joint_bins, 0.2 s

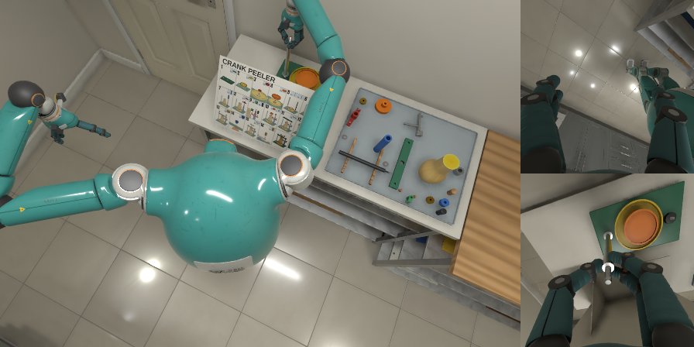R joints 99 55 -66 56 93 -103 156, 593 -299 224, 0 1 -100, -68 -74 -1, 4, tips 0 -13 145, 12 9 146, -12 7 146. L joints 106 127 -71 127 -60 104 -63, 232 431 278, 0 0 -100, 0 -100 0, 126, tips 0 75 145, 12 -74 147, -12 -74 147. Torso joints 476. Base. Camera -216 -111 1131, 30 -3 -95, -9 -100 0

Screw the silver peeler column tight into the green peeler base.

128 128 128 128 128 128 125 11 128 121 130 128 134 130 128 133 130 128 128 128 128 128 128 128 255 128 128 128 128 128 128 128 128 128 128 128 128 128
